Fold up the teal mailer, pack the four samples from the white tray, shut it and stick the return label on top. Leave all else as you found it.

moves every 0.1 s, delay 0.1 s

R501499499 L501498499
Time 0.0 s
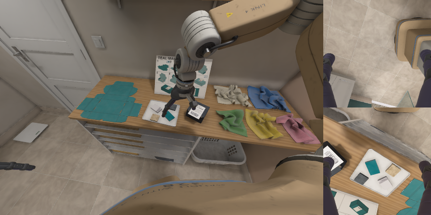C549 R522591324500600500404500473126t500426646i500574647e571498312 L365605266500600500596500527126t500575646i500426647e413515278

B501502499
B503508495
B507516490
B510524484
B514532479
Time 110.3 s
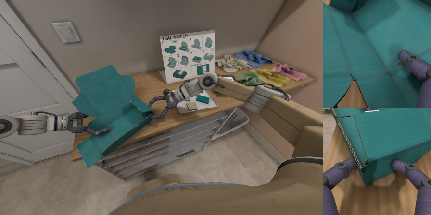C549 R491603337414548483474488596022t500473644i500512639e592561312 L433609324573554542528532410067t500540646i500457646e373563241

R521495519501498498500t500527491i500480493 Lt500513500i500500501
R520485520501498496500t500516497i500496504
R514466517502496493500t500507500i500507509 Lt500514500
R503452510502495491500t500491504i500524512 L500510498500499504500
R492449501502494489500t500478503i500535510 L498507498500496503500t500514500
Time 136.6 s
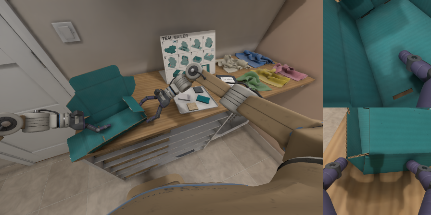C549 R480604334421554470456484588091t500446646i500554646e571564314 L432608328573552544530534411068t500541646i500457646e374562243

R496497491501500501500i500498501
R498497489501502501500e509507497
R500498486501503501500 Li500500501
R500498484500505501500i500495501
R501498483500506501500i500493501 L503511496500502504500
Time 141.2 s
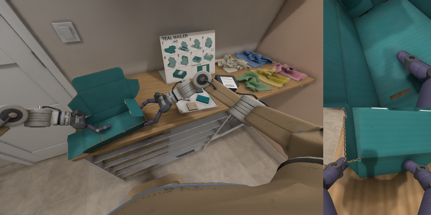C549 R481603329417553482472488595075t500453647i500544646e580572309 L434609327578553533518531407060t500536645i500459646e376560249

R497499499500501501500t500531492i500455484 Lt500473491i500549481
R496498499t500534489i500468487 L504503496t500484496i500538485
R495498500500501501500t500525494i500492501 Lt500527510i500485505
R494498501501502500500t500516497i500506507 Lt500531511i500479506
Rt500508499i500515510 Lt500529507i500477504
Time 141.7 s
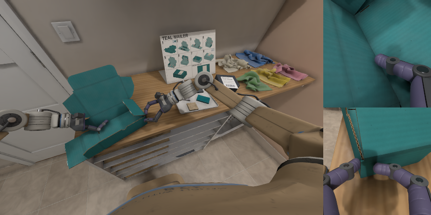C549 R481602329417553483474489596015t500471644i500503635e582573308 L432612326576554537520535408021t500512640i500474645e376561246

R495498500501501501500t500501500i500518509 Lt500529506i500487501
Rt500498501i500519509 Lt500530505
Rt500497501i500519509 Lt500533505i500498500
Rt500498501i500514506 Lt500535504i500501500
R501499499500500500500i500511504 L501498499500500500500t500538504i500504500
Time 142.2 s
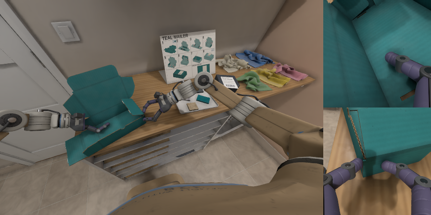C549 R481602330417553485475488596031t500470645i500517643e582573308 L433611326578551537520535408049t500521642i500456647e376561246

Rt500504500i500503502 L501499499t500540503i500505500
Lt500538501i500506499
Lt500531499i500506499
R500499500 Li500505499
Li500504500
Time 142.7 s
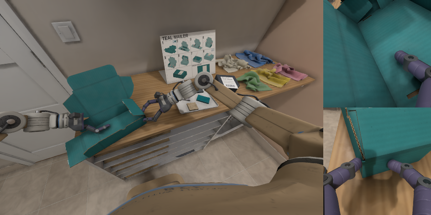C549 R481602329417553485475488596038t500469646i500524646e582573308 L432609327579547539523535409056t500535645i500463647e376562245

R499499500t500503499i500499500 L506508496497503508500t500529500
R497498501t500503500i500500501 L510512495495504512500t500528500
R495498501 L511515494494505514500
R494499500t500503500i500501501
R493499498501498501500 L510514496
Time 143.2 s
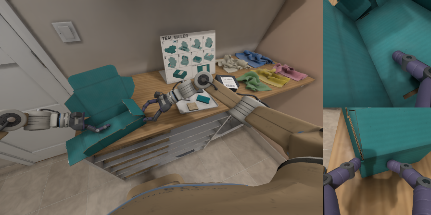C549 R481603330417554485475489596038t500468646i500522645e581573309 L433610327577552537520535408049t500529644i500463647e376561247

R493499497501497501500
R492498496500497501500 Lt500535500
R491498496500496501500i500502502 Lt500536500
R490498495 Li500503499
Lt500537499
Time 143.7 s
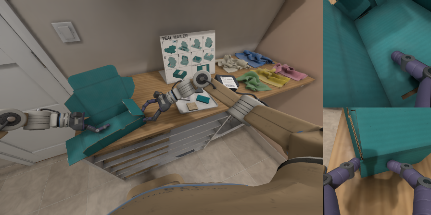C549 R480603330418554482472489595039t500467646i500522644e579572310 L432610327577552537520535408049t500529644i500463647e376561247

Li500504499
Lt500538499i500504500
R491498495 Lt500538499
R497499497t500503499i500504502 Lt500538499
R507500500t500497500i500511503 Lt500539499
R519499507t500491500i500517503
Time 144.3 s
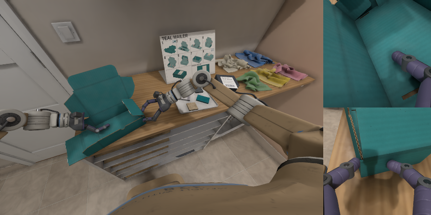C549 R481603330417553482472489595039t500468646i500523645e581572309 L433610327577551537521535409050t500530644i500464647e376561247

R530498516501498499500t500489500i500518501 L509514495t500539499
R531487520501498498500i500514500e513475511
R523473518500498496500i500507499e509463516 Lt500540499
R512458515500498494500i500502500e502452519
R502449509500498492500e493445520 Lt500541499
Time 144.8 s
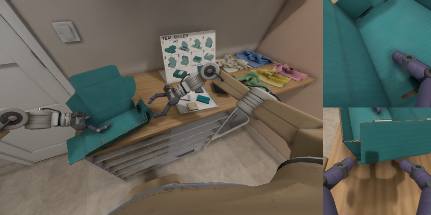C549 R493596337420556480469489594071t500456646i500544647e587558314 L434610327578552536520534408049t500531644i500465647e377561247

R488453501501498491500e483446517
R471469489501497491500e470459512 Lt500541498
R458482481501497492500e458473509
R453490477501498492500e451482505 Lt500542498i500502500
R452499477501498492500e446484502
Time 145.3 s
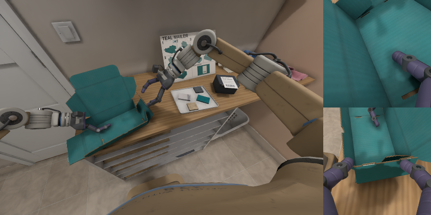C549 R480579334430568478463493593071t500456646i500543647e571539321 L434610327578552536520534408049t500531644i500465647e377561247

R455511479501497491500
R461524483501497490500
R466533486501497490500
R475538490501498492500
R485540493
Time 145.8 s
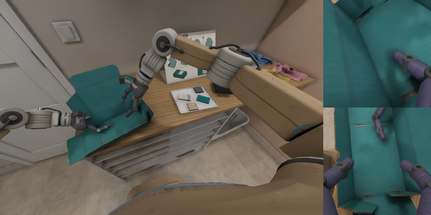C549 R459590326444579474457500590071t500456646i500543647e543536316 L434610327578552536520534408049t500531644i500465647e377561248

R494531495501500498500 Li500501500
R499515498
hold
hold
hold
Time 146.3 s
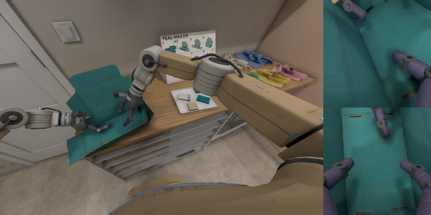C549 R456601324447581475457500590071t500456646i500543647e540539315 L434610327578552536520534408049t500531644i500465647e377561248

hold
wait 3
R501509498502501497500t500505500i500495500
R499520496503502495500 Li500501500
R498524495503502494500t500501500i500499500
R499522495503502494500t500508499i500488498
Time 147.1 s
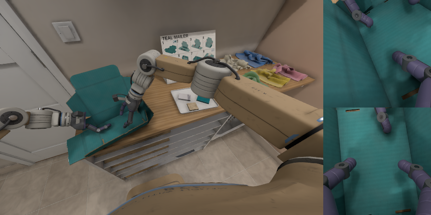C549 R455609324452585479459500591063t500460646i500540647e536541313 L434610327578552535520534408050t500531644i500465647e377561248

R501518497t500501500i500499500
R502513498t500508499i500489499 L505513494
R503509499t500498501i500504501 L503507494
Ri500505501 L499502493496501509500i500500499
Rt500497501i500506501 L491500489496497508500t500542498
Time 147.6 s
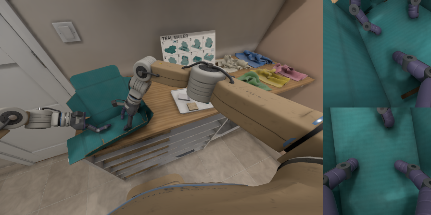C549 R454611323453586479460500592055t500463646i500534646e534543312 L433609327577553535520533408057t500537645i500464647e376560247

L485502485496493507500
Ri500508502 L479504482497490505500t500525497i500501500
Rt500496501 L477506484497489503500t500515498
Ri500508502 L479506491498487502500t500507499
Rt500495501i500509502 L482507499498485501500t500500501
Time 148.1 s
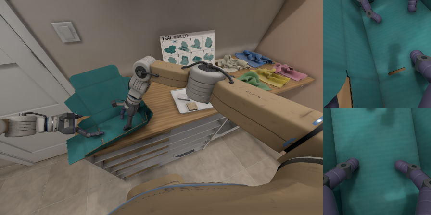C549 R454611323453586479460500592055t500464646i500535646e533543312 L424608322569556546537527411080t500560645i500463646e370560235

L484507505499483501500t500494501
Rt500494501i500510501 L485507509499483501500t500487501
Ri500511501 L485506511500483501500t500479502
Rt500493502 L487506512500483501500t500476501
Rt500492502i500512502 L493504507501489501500t500477500
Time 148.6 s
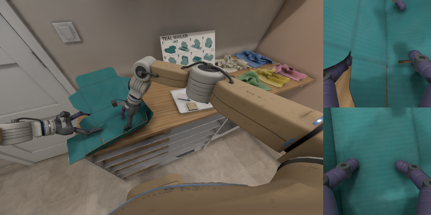C549 R454611324453586479460500592055t500464646i500535646e533542312 L417609326555557561562521424068t500549646i500465646e369563230

Ri500513502 L497503503t500481499
Rt500492501 Lt500486499
hold
R503508499502500498500t500492501i500513502 Lt500502500i500494500
R506501500503500495500 L500499501t500509501i500492500
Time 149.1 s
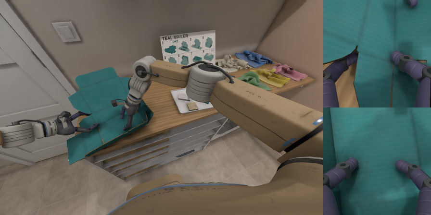C549 R454611323454586480460500592058t500462646i500537647e533542311 L416610327552557563564522427049t500530645i500464646e369564228

R511494501505499491500t500492501i500513501 L499498502t500512501
R516493504508496488500 L499498503t500512501
R519493506510493488500t500504499i500501499e486479492 L500498502t500512501
R522494507511491487500t500506499i500492499e487478491 L500499501t500511501
R523496507511492488500i500490499e489480492 L500499501t500509500e499497504
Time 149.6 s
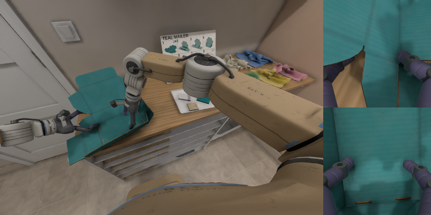C549 R462609326473596489451496587071t500459646i500546647e529533309 L415609328552557564564523427067t500541646i500457646e370563229

R523498507509494488500e491484493 L500499501t500508500e501496504
R523498507507496490500t500501500e494487495
R523501506506498490500e494490496 L501500500
R522501505505500491500e496491496 L501500500t500503500
R517500502e501494500 L501500502t500502500
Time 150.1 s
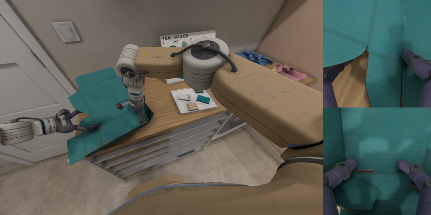C549 R474609331492600501445495583062t500461646i500539647e527526307 L414609329552557563564522427073t500547646i500457646e370562230

R512499499501502498500e504497502 L502500505500502501500t500501500
R509499498500503500500 L505500509500503501500
R508500498500504500500 L506500511500504501500t500498501
R508500498500505500500 L508500511500505501500t500497501
R509499498500506500500 L509501512500505500500t500496501
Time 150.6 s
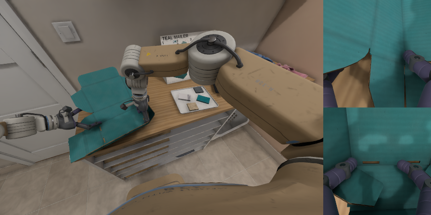C549 R478610331493600502450495586061t500462646i500539647e531525310 L416609333556557560560522423073t500547646i500457646e372562236

R509499499500506500500 L509501513500506500500
R509499499499506500500 L510501514500506501500t500497500
R509499499499506500500 L510501515500506501500
R509499499500507500500 L510501514500506501500t500497500
R509499498500506500500 L510501514501506501500
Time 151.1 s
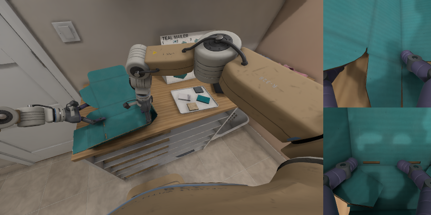C549 R482610330493600502462495592060t500462646i500539647e535525312 L421610340564557551550521416070t500544646i500457646e377560248

R509499498500506500500 L511502514501506501500t500498500
R508499499500506500500 L511502513500505501500
R507499499500505500500 L510502511500504501500
R506499499500504501500t500498500 L508502509501503501500
R503499498500503501500 L506501507501503502500
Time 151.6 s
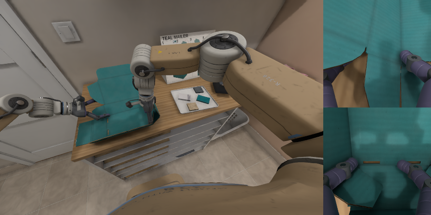C549 R485610330493600503469495595060t500462646i500539647e539526314 L425610346568557546543520412069t500543646i500457646e385556259

R494498499499502504500 L505501503
R484497500497500508500 L503501499
R479497500496500511500 L503502496
R477498499495501513500t500501500 L503501496
R479500498494502515500 Lt500502500
